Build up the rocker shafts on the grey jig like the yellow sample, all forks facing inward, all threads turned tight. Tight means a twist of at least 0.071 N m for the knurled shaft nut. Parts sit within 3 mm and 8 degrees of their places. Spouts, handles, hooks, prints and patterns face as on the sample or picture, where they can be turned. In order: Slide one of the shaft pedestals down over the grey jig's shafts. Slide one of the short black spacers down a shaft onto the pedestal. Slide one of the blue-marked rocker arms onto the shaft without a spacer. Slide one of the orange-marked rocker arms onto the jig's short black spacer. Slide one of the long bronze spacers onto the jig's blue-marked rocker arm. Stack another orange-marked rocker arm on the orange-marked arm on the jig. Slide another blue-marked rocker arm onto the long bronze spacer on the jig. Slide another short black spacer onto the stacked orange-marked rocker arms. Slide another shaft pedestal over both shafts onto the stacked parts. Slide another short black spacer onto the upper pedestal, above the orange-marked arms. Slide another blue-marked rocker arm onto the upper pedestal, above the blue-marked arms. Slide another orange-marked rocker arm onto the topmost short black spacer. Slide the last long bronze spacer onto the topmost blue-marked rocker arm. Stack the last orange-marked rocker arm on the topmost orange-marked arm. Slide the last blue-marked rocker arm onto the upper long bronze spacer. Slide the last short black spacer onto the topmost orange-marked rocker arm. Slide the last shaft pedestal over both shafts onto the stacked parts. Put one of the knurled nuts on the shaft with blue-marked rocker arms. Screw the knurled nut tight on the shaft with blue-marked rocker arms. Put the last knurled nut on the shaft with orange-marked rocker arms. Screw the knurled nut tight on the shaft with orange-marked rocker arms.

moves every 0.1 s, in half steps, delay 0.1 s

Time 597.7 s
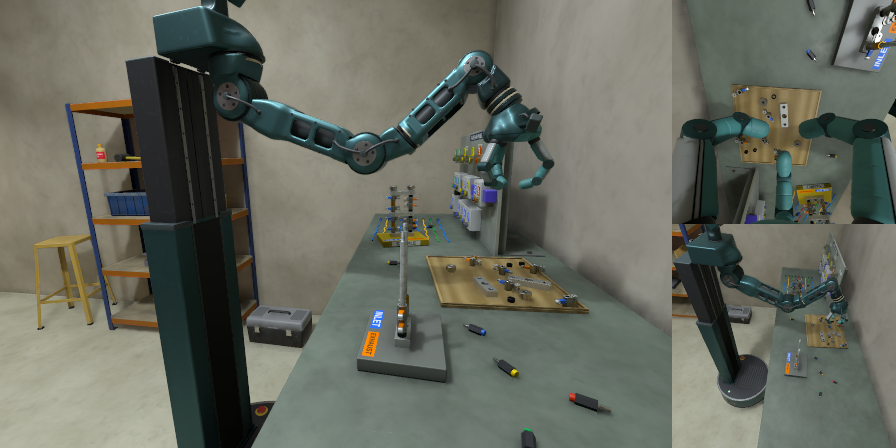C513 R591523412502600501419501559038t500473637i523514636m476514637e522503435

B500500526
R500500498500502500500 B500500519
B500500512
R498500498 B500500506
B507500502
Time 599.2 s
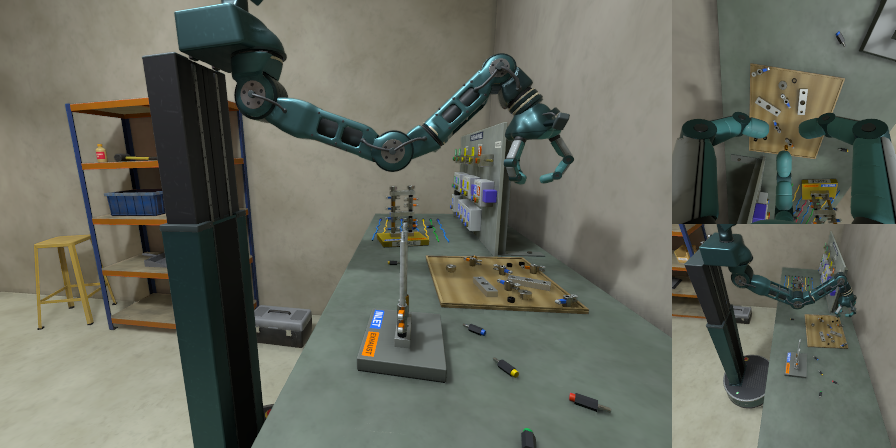C513 R607521421503600501416502554038t500473637i523514636m476514637e540503440

hold
hold
hold
hold
R498524512500496500500
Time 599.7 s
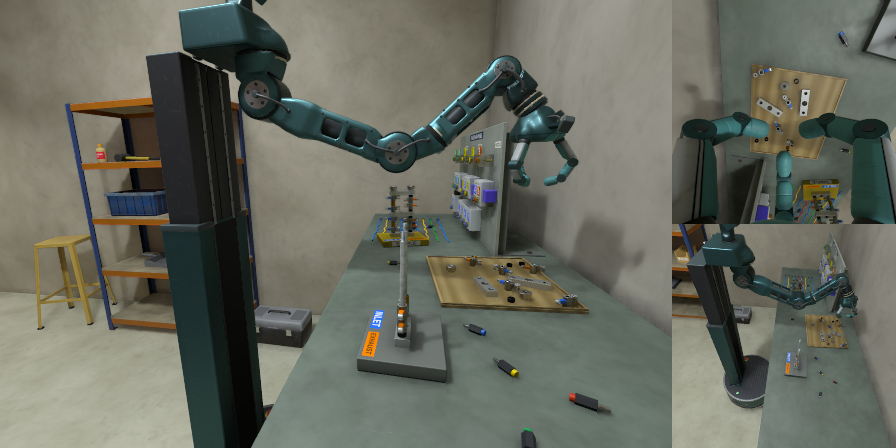C513 R609522421502600501416502554038t500473637i523514636m476514637e540503440

R502554523500490502500
R502578535500484502500
R496588542500482502500
R492594545498482500500
R492596541498484500500
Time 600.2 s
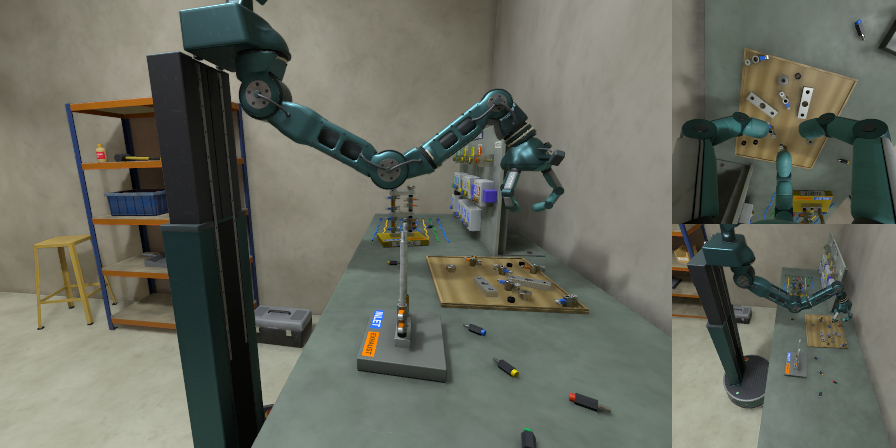C513 R609540429501600500410500543038t500473637i523514636m476514637e536512444

R494600533500484500500
R497604526500486502500
R498606520500490500500
R497600514500492500500
R497586506
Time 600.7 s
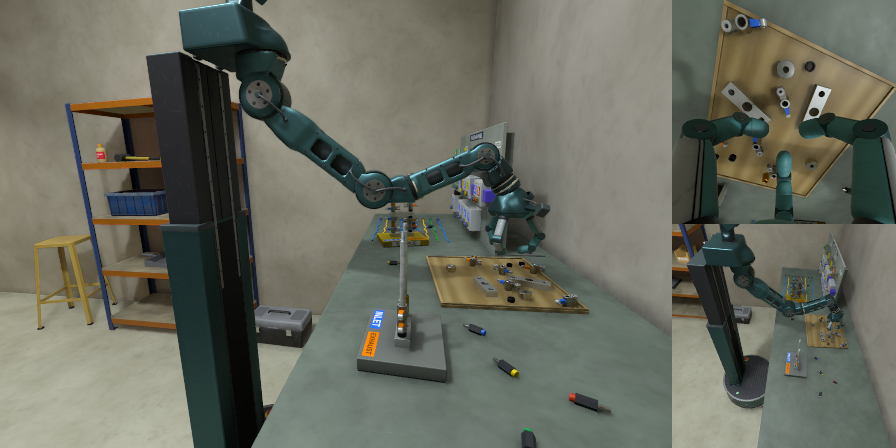C513 R607568436500600500405500531038t500473637i523514636m476514637e527524449

R500564502
R500536500
R500512500
R500500498
hold
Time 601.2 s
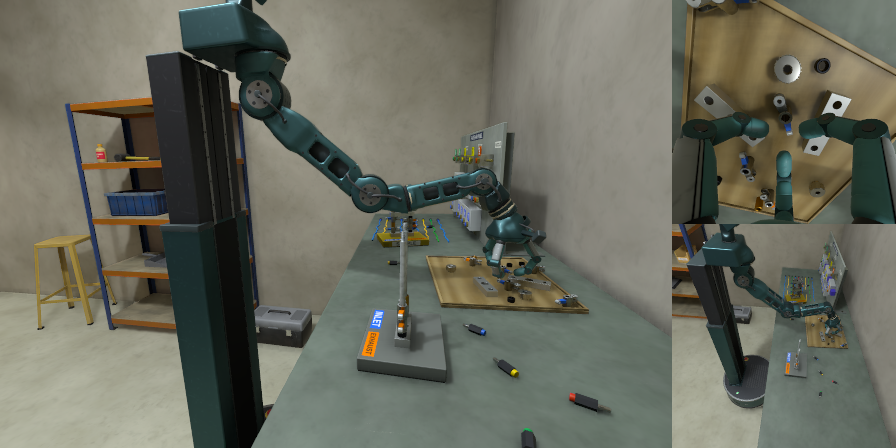C513 R607580437500600500405500530038t500473637i523514636m476514637e525527449

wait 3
Rt500500499m501500499
Rt500506497i493496496m508496496
Rt500502500i498499500m502499500
Rt500504499i495497498m505497498
Rt500510495i487493492m513493492
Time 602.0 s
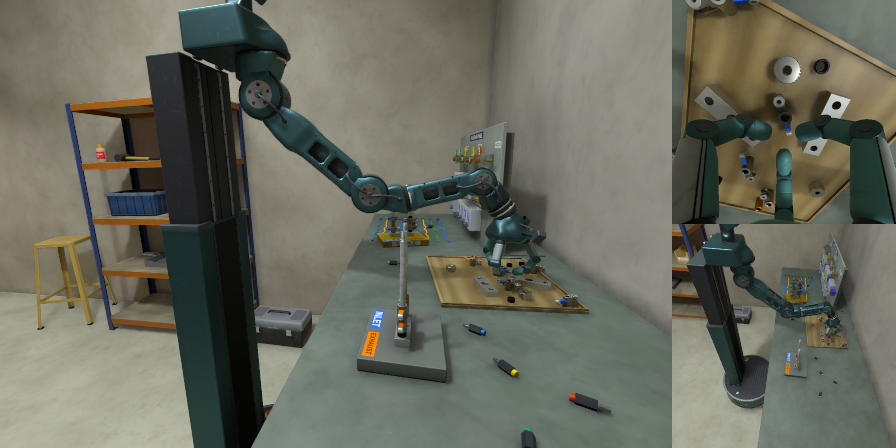C513 R607580437500600500405500530030t500476636i520512635m480511635e525527449

Rt500501500i499499500m501499500
R500502498t500498502i504502503m496502503
R501504492t500495504
R504506487502502500500
R505512483m498501501
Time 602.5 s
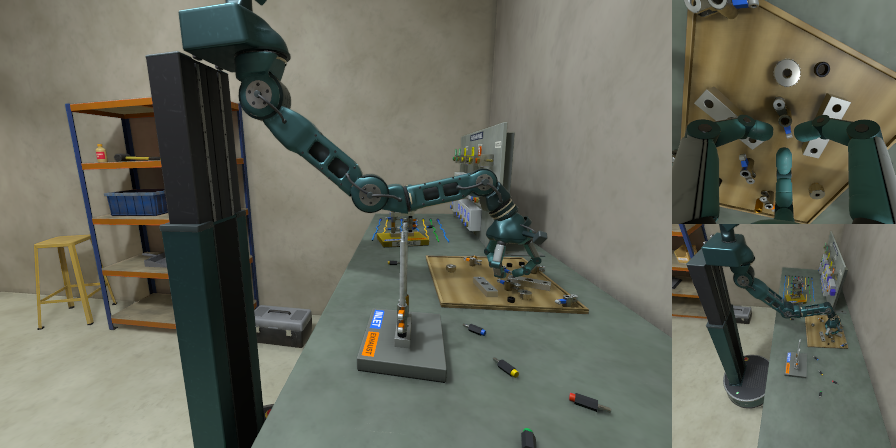C513 R607580436500600500405500531028t500477636i519511636m481511636e525527449

R505518485500502498500
R501522492
R500522498
R500518500
R500512498
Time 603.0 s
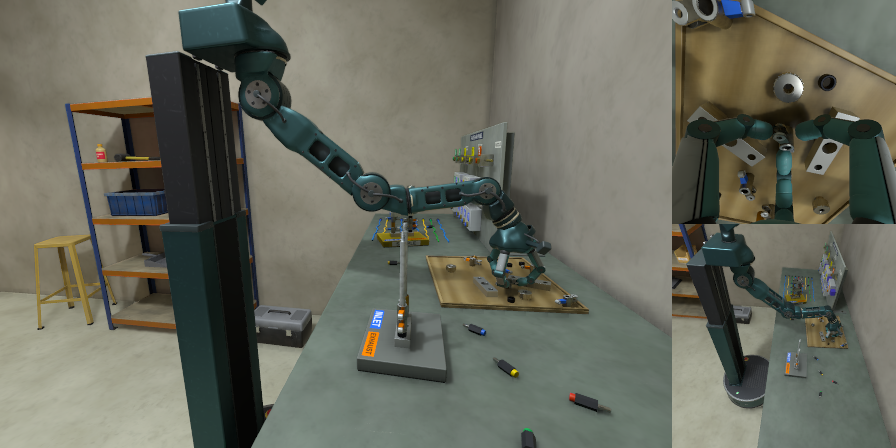C513 R608585433500600501405500532030t500477637i520511636m480512636e526526447

R500508498
Rm499500502
hold
Rm499500503
hold
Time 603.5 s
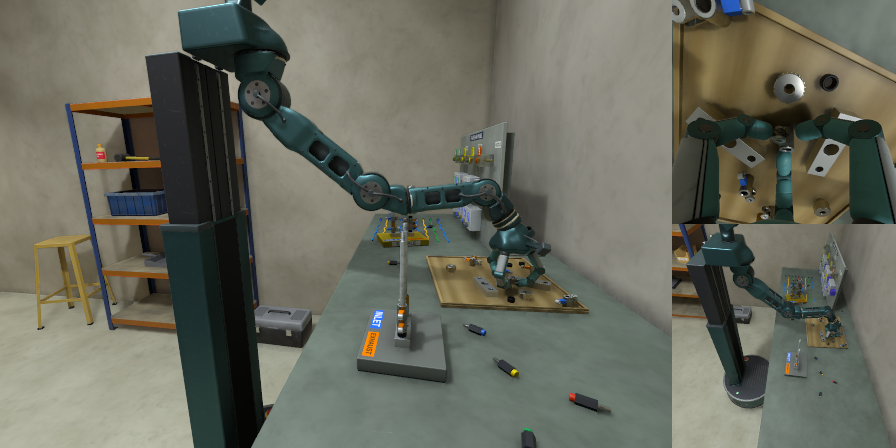C513 R608586433501600501405501532030t500477637i520511636m480511635e526525447

hold
R498506498m499501504
R500502500
R500500500
R500498500m498501503
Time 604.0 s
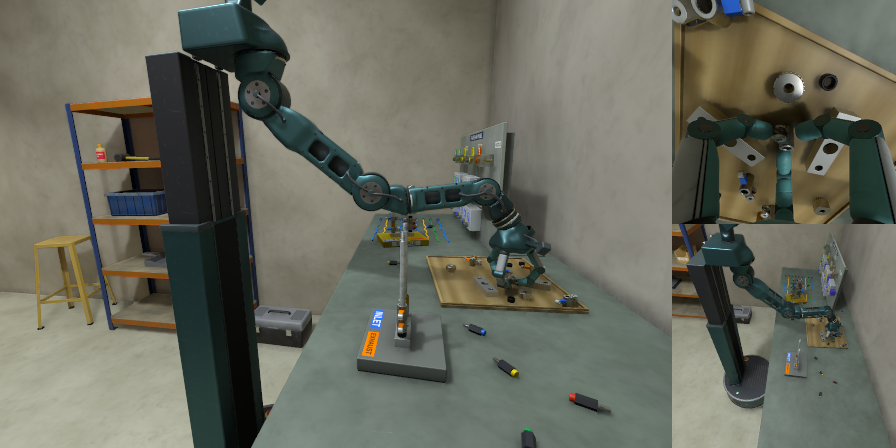C513 R608585433501600501405501532029t500477637i520511636m480511637e526525447

R500498498
R503498496
R503496494
R503496494m500500499
R503494496
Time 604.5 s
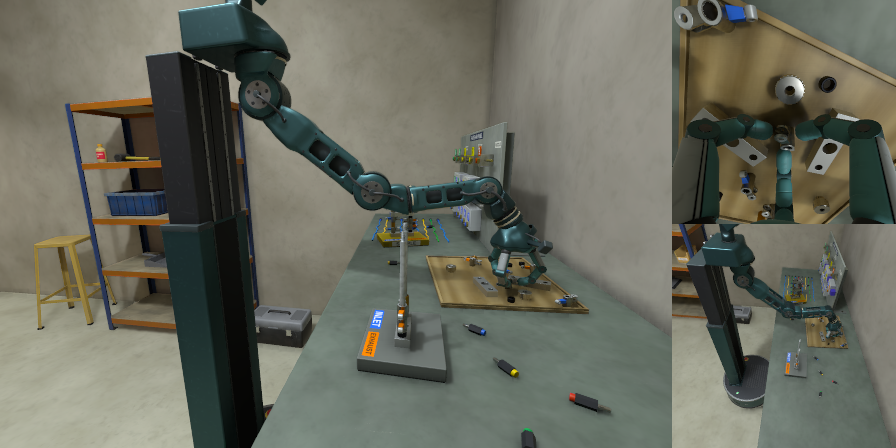C513 R609584433501600500405500532031t500477637i520511636m478512639e526525447

R503494496m501499498
R503492496
R500492498
R500488500
R498486502
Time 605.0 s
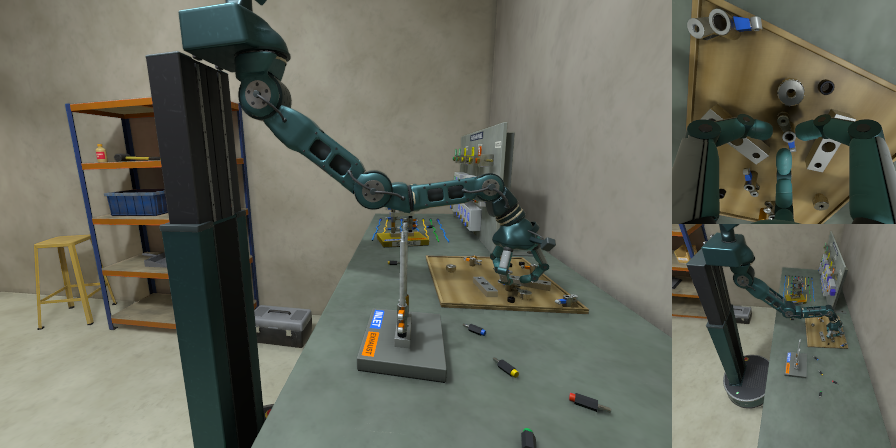C513 R609582432500600500405500532030t500477637i520511636m480512637e527524446

R497486504
R497490506
R499494504
hold
hold
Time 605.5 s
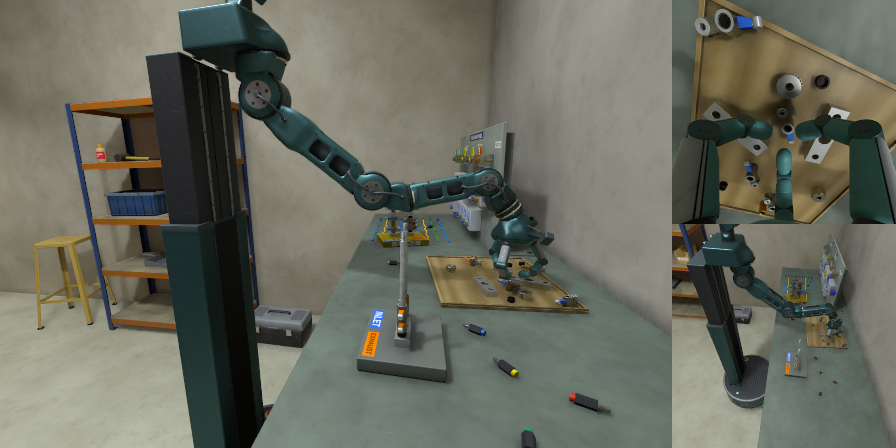C513 R609580433501600500405500532030t500477637i520511636m480512637e526525447

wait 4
R500474500500504500500
R500448500500508500500
R500424500500510500500
R498416500500514502500
R498446500500516502500
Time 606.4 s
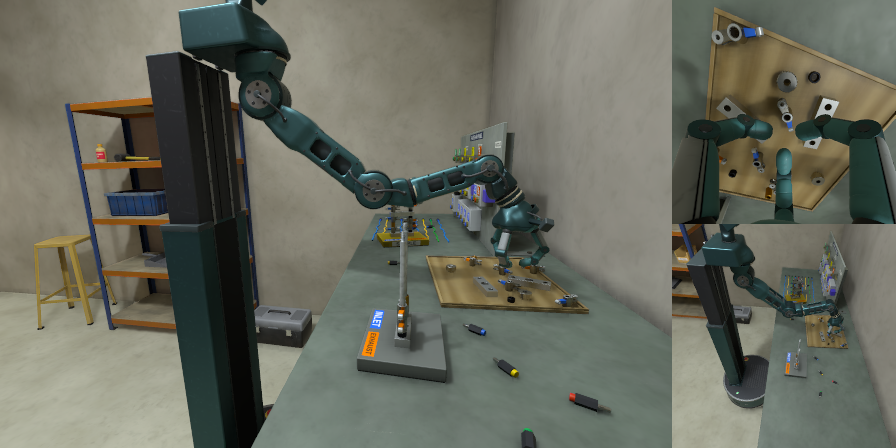C513 R609570432501600500407501536030t500477637i520511636m480512637e527524447

R498490498500518502500
R498544498500512502500
R502578500
R500582500
R500562500
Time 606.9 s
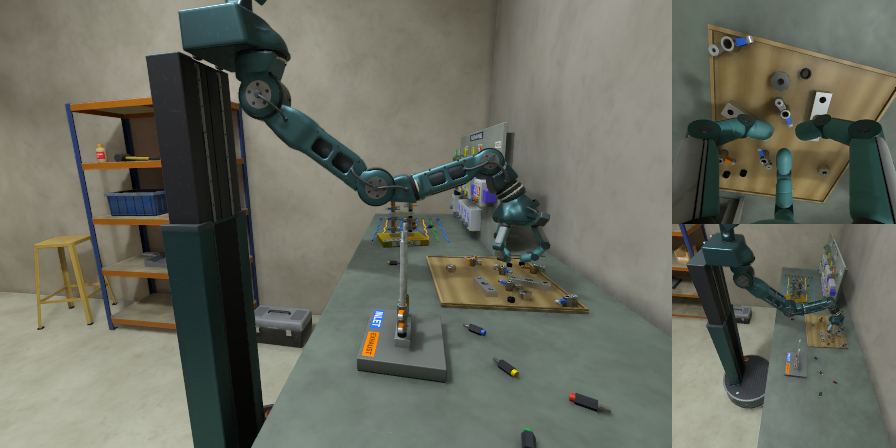C513 R609571432499600500412499547030t500477637i520511636m480512637e528523448

R500534500
hold
hold
hold
hold
hold
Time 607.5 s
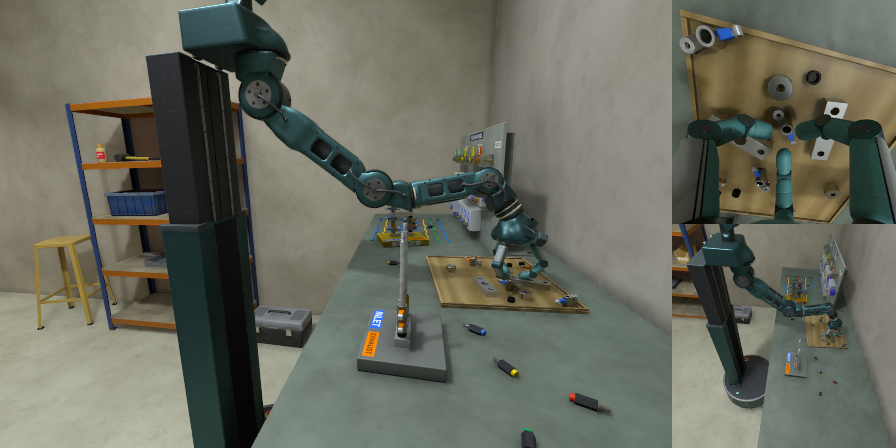C513 R609580432500600500412500547030t500477637i520511636m480512637e528524448

hold
Rt500496500i503502501m497502500
hold
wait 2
R500504500500498500500
R504510499500494500500
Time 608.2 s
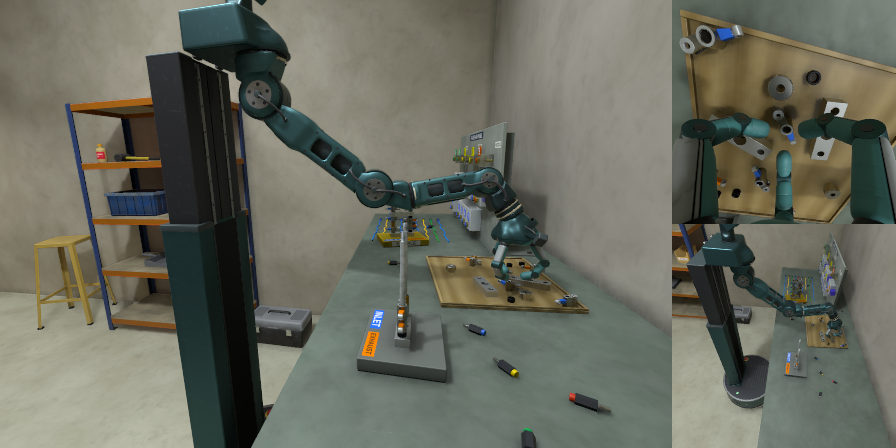C513 R609580432500600500412500547037t500473637i523513637m477514637e528524448

R506516499500492500500
R504522499500492500500
R502524500500494498500
R500520500
R500514500500498500500
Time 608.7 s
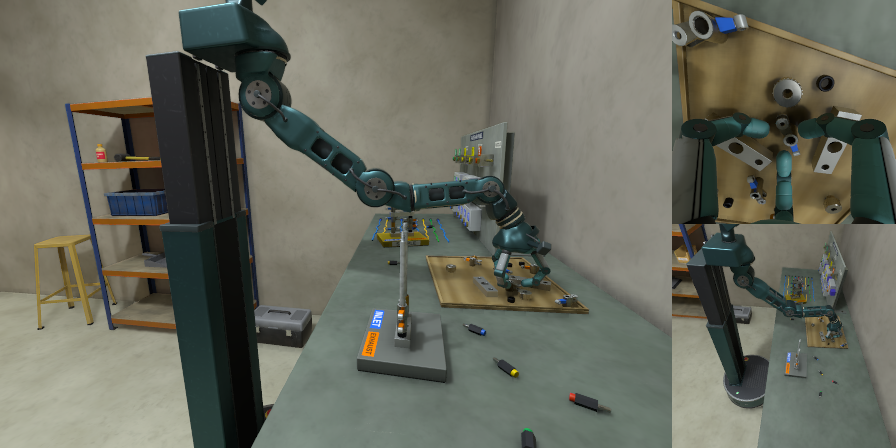C513 R610585432500600500409500541037t500473637i523513637m477514637e528523448

hold
hold
hold
hold
R498500500500504500500t500508500i495497500m506497500
R496500499500508500500t500513500i490494500m510494500
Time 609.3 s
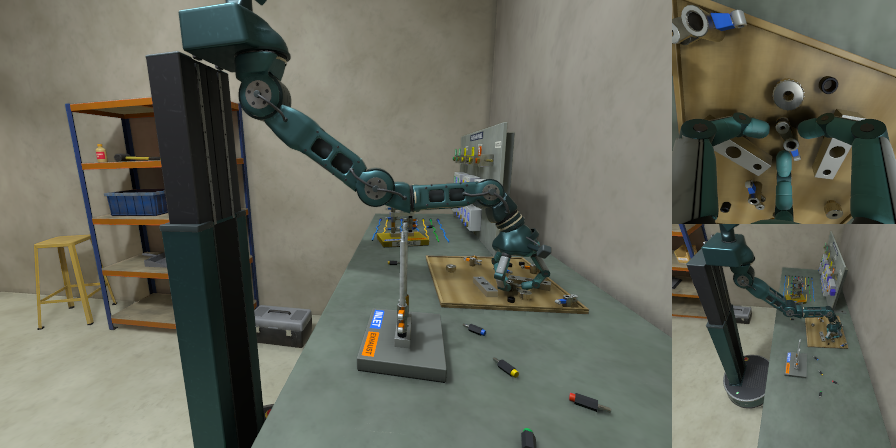C513 R610586432500600500409500541037t500473637i523513637m477514637e528523447

R494500501500510500500t500506499i494497499m506496499
R493500503500510500500i497498498m503498498
R496500501t500499499
Rt500501499i498499498m502499498
hold
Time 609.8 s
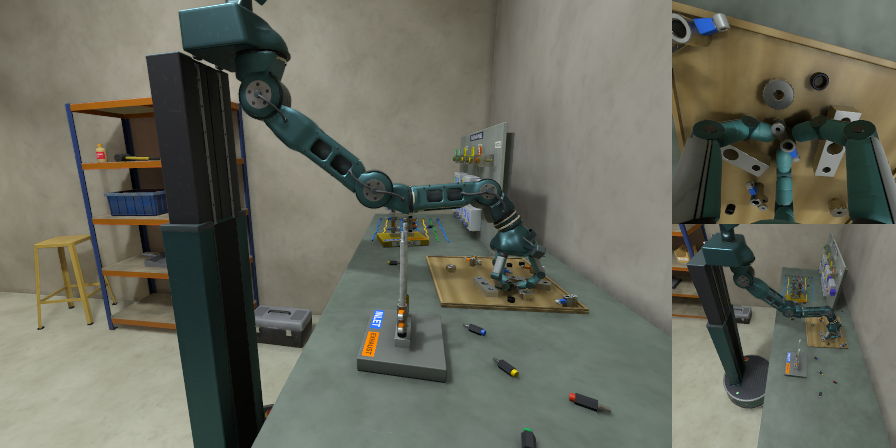C513 R608587432500600500412500547022t500481636i517510636m483510636e527524448

hold
hold
R500496500t500501500i498499499
R500490500
R498480500
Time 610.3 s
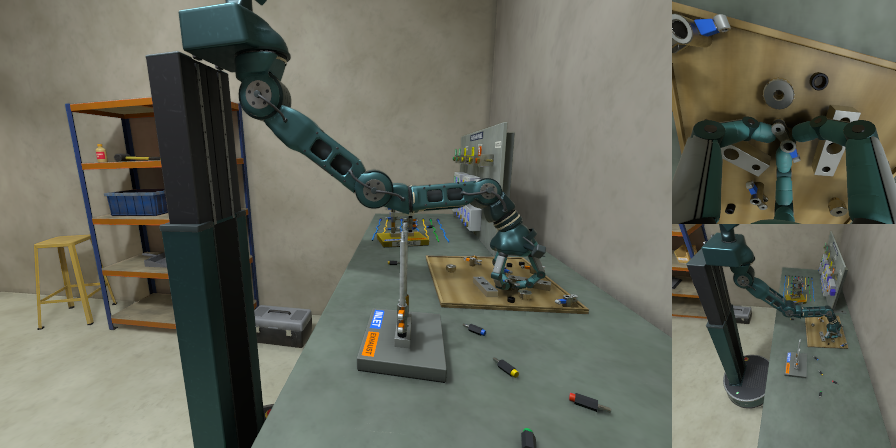C513 R608586432500600500412500547021t500482636i517510636m484509636e527524448

R491442494500502500500
R478406488500508500500
R452404471500516500500
R425422456500522502500
R408442447502528502500
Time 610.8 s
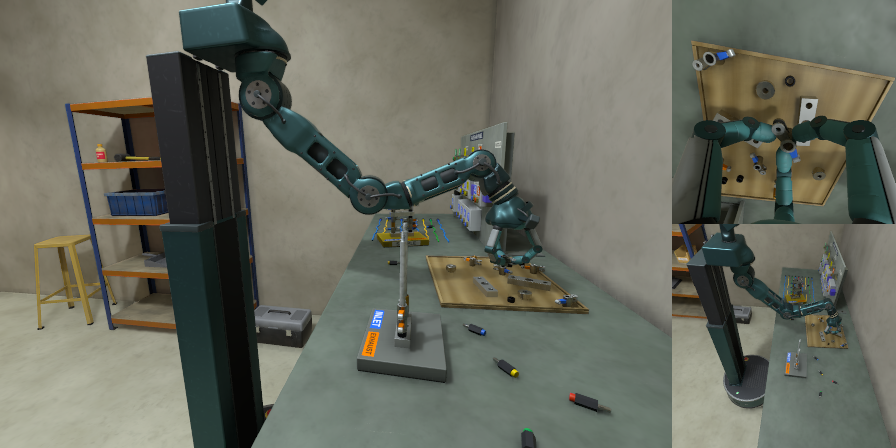C513 R601568428501600500416501554021t500482636i517510636m484509636e524527447

R401456441502532502500
R397466440500532502500
R399470441500532502500
R412476449500528502500
R430484461500522502500
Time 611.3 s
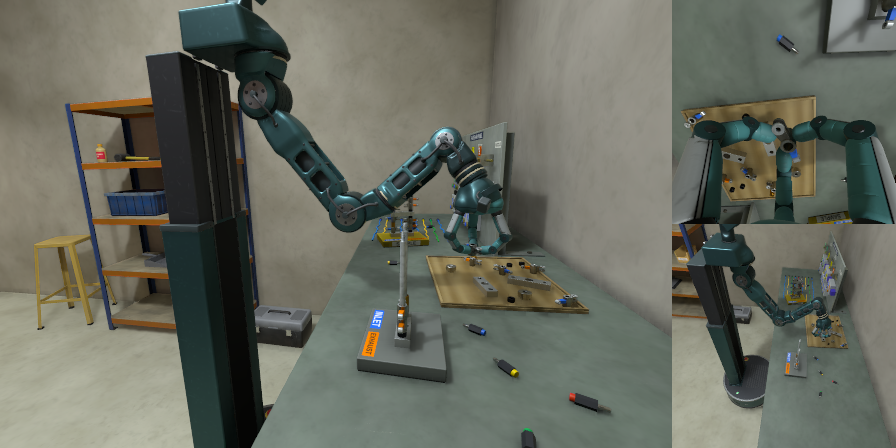C513 R575557413501600500434501575021t500482636i517510636m484509636e512537442

R460492476
hold
hold
R502500500500502502500
hold
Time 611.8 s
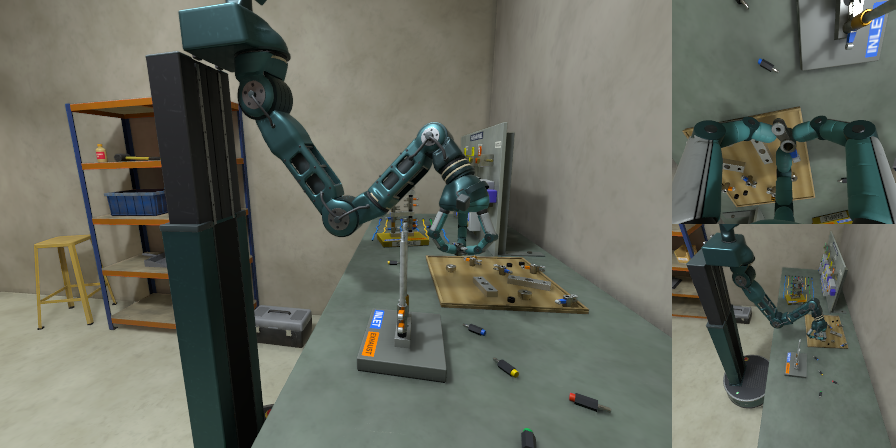C513 R568555409500600500440500580021t500482636i517510636m484509636e508539440

hold
R500498500
R500492500e500492500
R500478500e500478500
R500464500e500464500
R500454500e502456498
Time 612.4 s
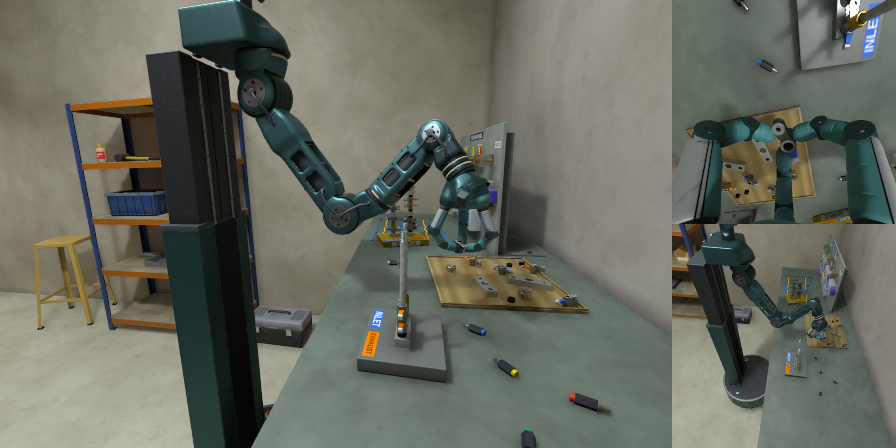C513 R568553408500600500440500580021t500482636i517510636m484509636e509537440

R500448500e504454499
R500450500e504456499
R500456502e500460500
R500462502e500460500
R500460500e500460500
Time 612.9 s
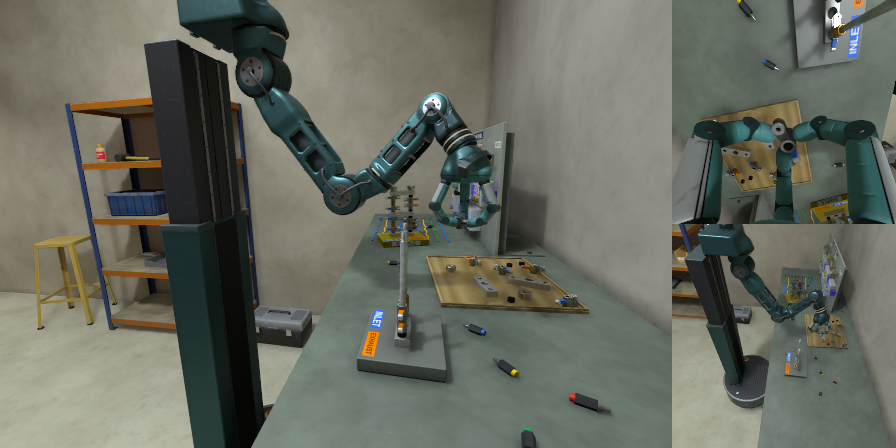C513 R568540409500600500440500580021t500482636i517510636m484509636e509525439

R500462500e498460500
R500458500e500458500
R498458500e500458500
R500464500e496462501
R500480500e493472503
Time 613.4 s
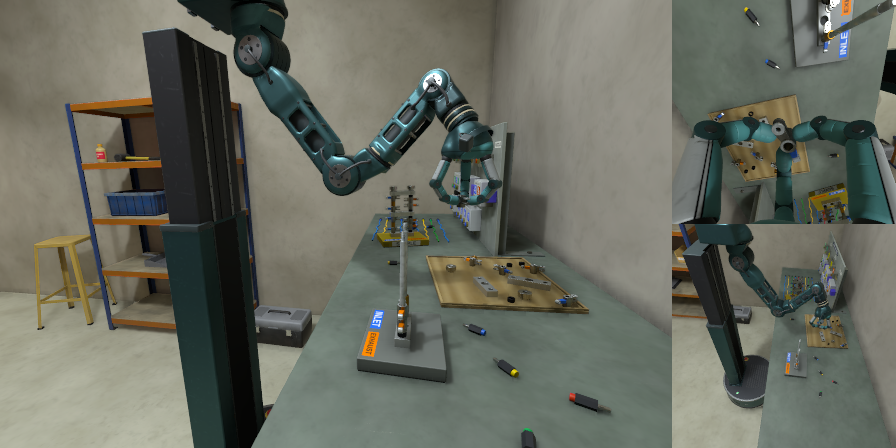C513 R568529409500600500440500580021t500482636i517510636m484509636e509513439

hold
hold
hold
hold
hold
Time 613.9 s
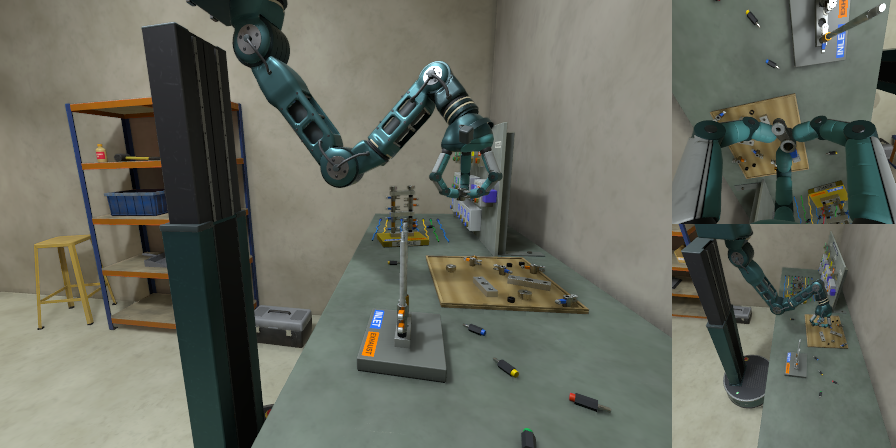C513 R568527409500600500440500580021t500482636i517510636m484509636e508510440

R478492488500506500500
R456486476500512500500
R434484463500518500500
R419484457500524500500
R411490453500526500500
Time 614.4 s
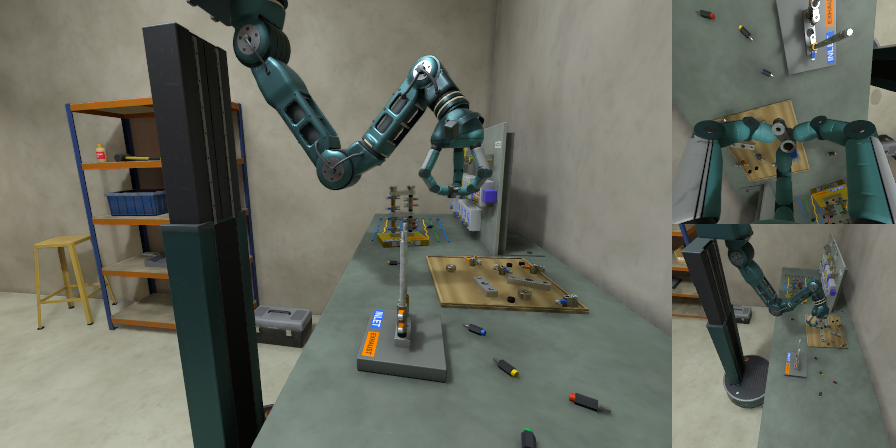C513 R559524404500600500447500585021t500482636i517510636m484509636e505511438

R415496456500524500500
R430506463500520502500
R446512474500516502500
R472508487
R491502496
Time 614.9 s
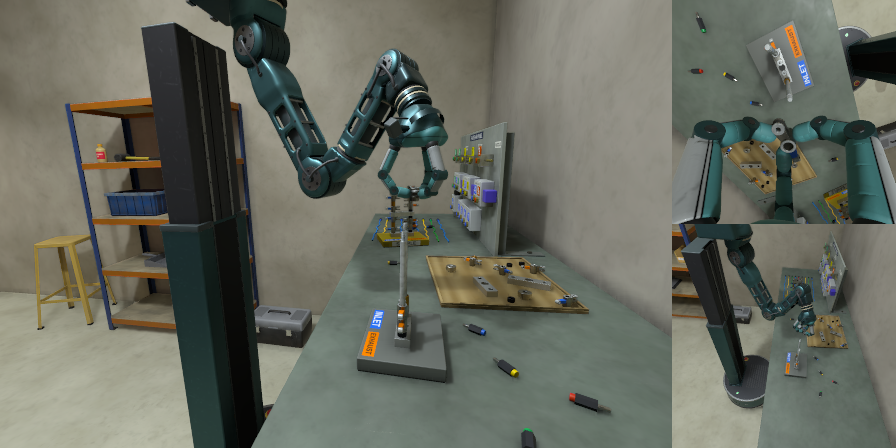C513 R539524393500600500465500594021t500482636i517510636m484509636e495515434

R500500500
hold
hold
hold
hold
R497506493500502500500
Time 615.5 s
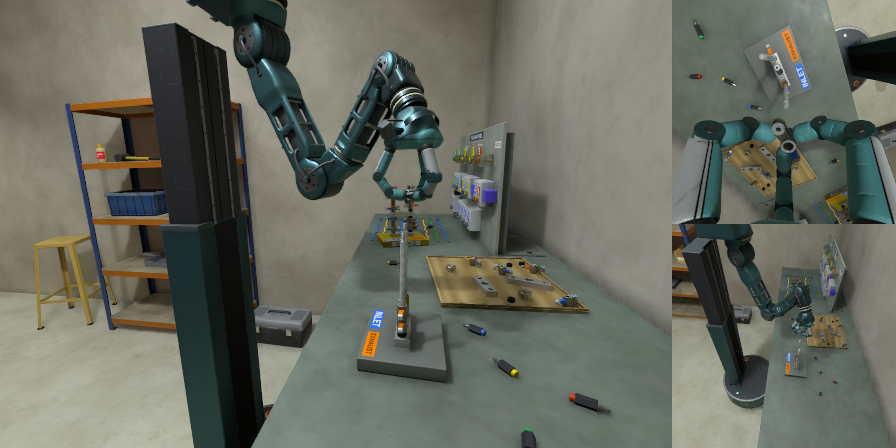C513 R538525393500600500466500594021t500482636i517510636m484509636e495516434

R492514486498502500500
R487522483496504499500
R487526483494504499500
R490526488
R495524493498500500500
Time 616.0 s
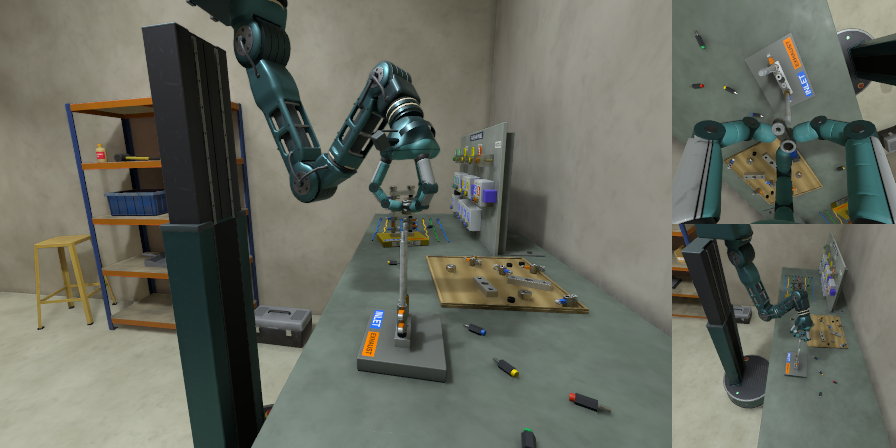C513 R535530389501600497469503595021t500482636i517510636m484509636e491517435

R498514498
hold
hold
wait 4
R500502500
R500506500
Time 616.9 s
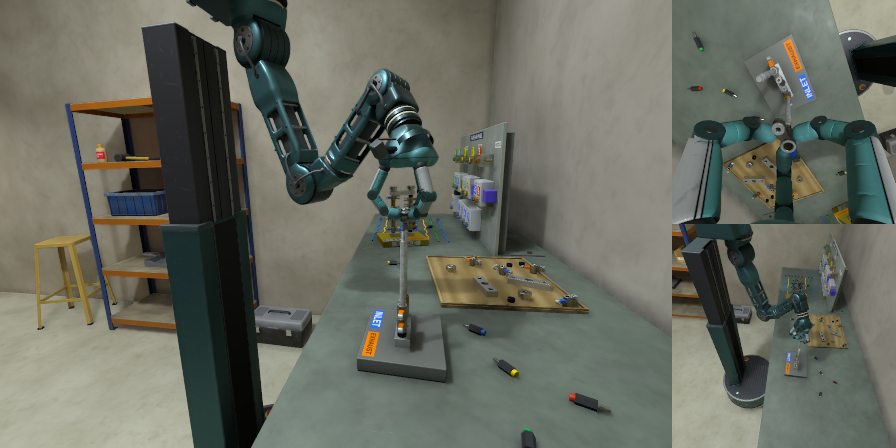C513 R535532388501600496469504595021t500482636i517510636m484509636e489519437

R500512500500498500500
R500516500
R500518500
R500516500
R500514500
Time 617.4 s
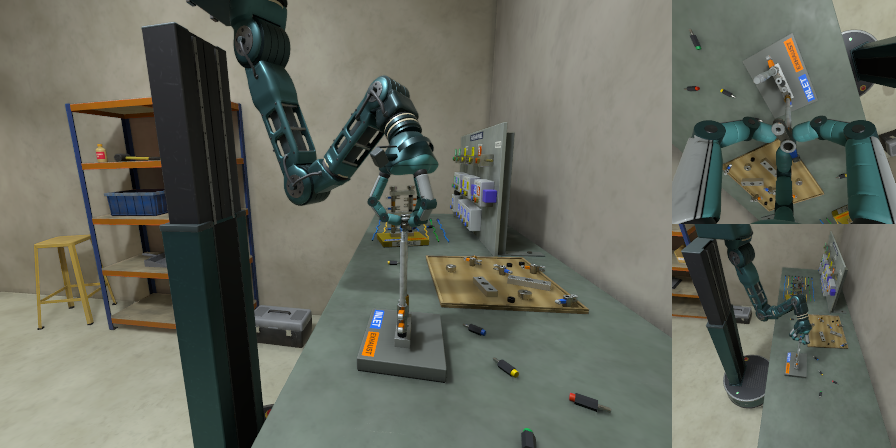C513 R535536388501600497468504595021t500482636i517510636m484509636e487519438

R500512500
hold
hold
hold
R500512502499500494500
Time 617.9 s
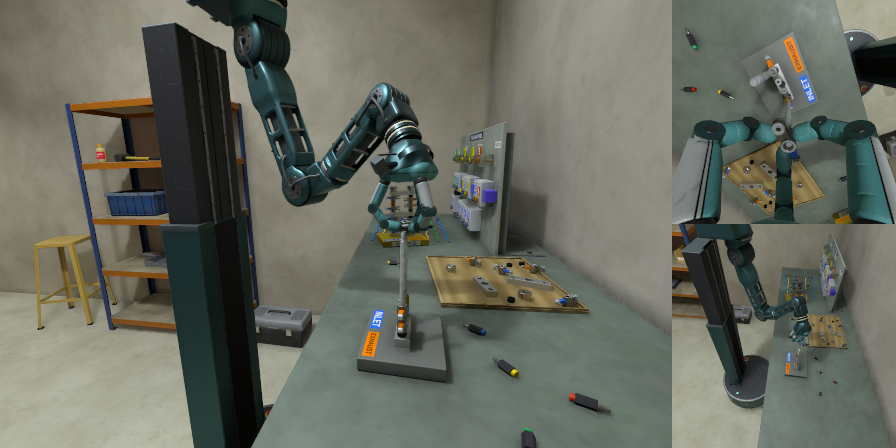C513 R535538388501600497468504595021t500482636i517510636m484509636e486520439

R500524502497500485500
R500530500493500474500i497498499
R500526500490500468500
R498524500490500466500
R500524500490500466500
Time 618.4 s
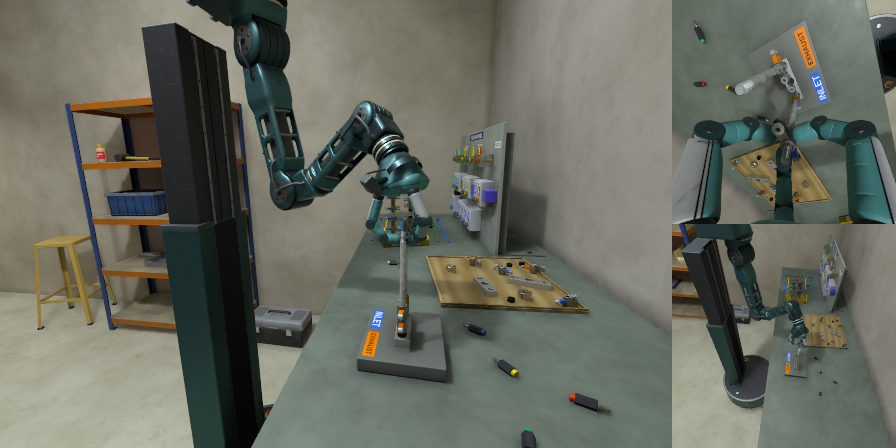C513 R535544388517598492469513594020t500482636i517510636m484509635e476523445

R500526500490500466500
R500526500490500466500
R500532500490500466500t500502499
R500540500492500468500
R500550500495500481500
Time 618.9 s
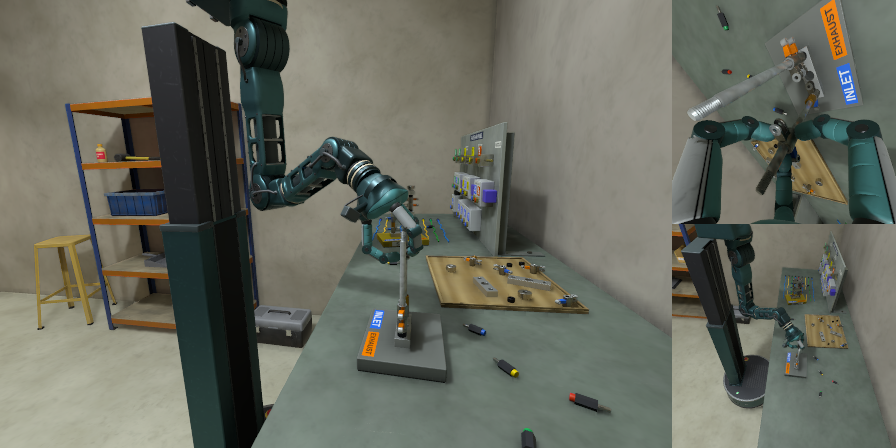C513 R536550388547587484476530592024t500481637i520511636m484509636e460525459

R500558500
R502560500
R502554500
R500544500
R502536500
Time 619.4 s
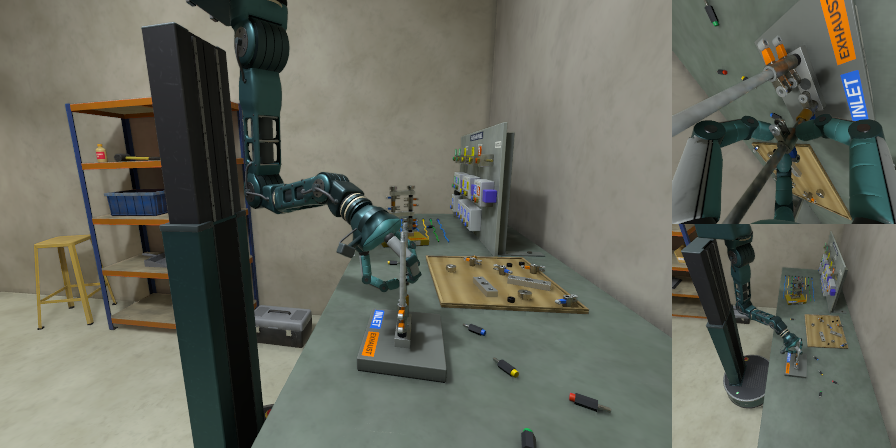C513 R536563388554582482479534592025t500481638i520512635m483510637e456524463

R502528500
R502520500
hold
hold
Ri494497500
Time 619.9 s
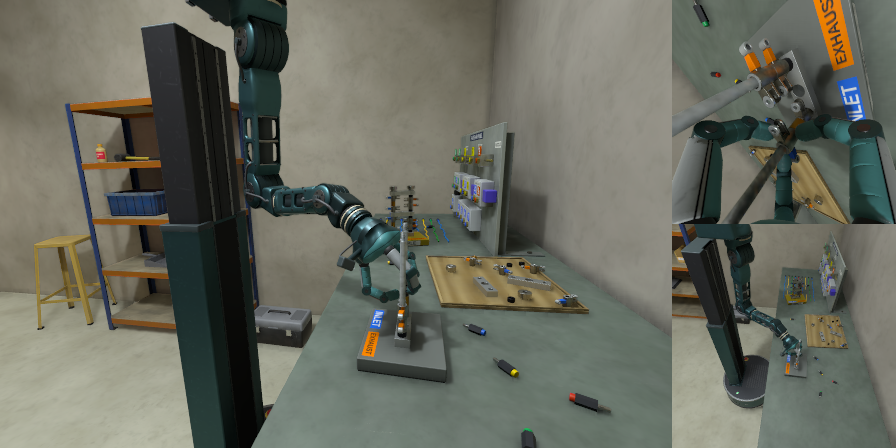C513 R536567388554582482479534592025t500481638i520512634m483510637e456524463

R502508500t500500498i496498501m500500499
R502506500t500496499i500500502m497502500
R502504500t500493500i503502502m494503500
R500502500t500493500m494504500
R500496500t500494499i504502502m494503500
R500482500t500498499m497502500
R500466500t500500499m499500500
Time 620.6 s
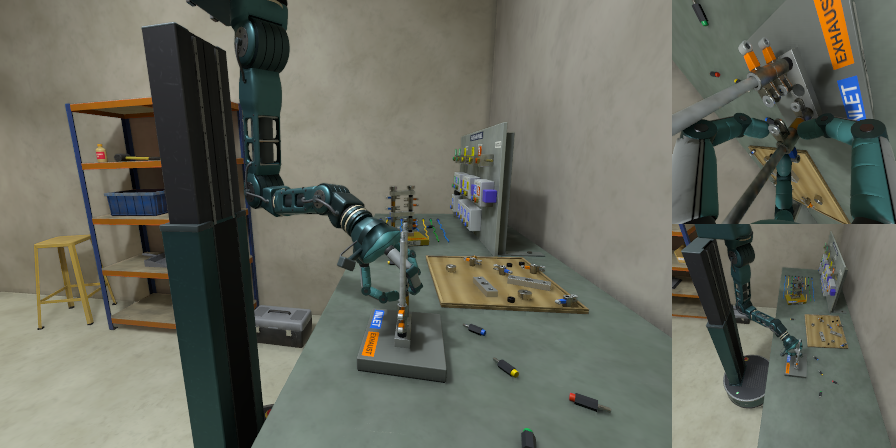C513 R536566388554582482479534592038t500472637i523513636m477514636e456524463

R500442500t500501500
R500422498501500504500
R502424498505500525500
R502438498512500547500
R504450499518500558500
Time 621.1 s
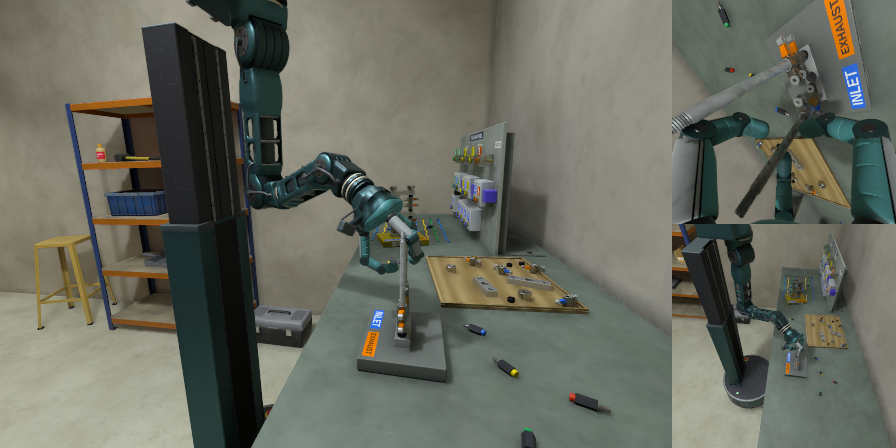C513 R536551388548586483477531592038t500473637i524514637m476514636e459524459

R504454499519500561500
R504436499515500552500
R504418501510500536500
R520406502506498523500
R543404500501494514500
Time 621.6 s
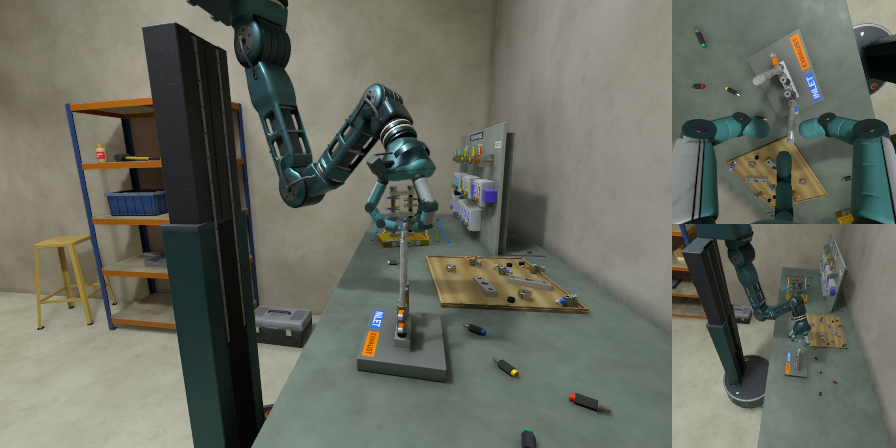C513 R535535388504600495468506595038t500473637i524514637m476514636e486520439

R568412496500492512500
R584422497500492512500
R594428499499490514500
R595432503499488514500
R594432509502488513500
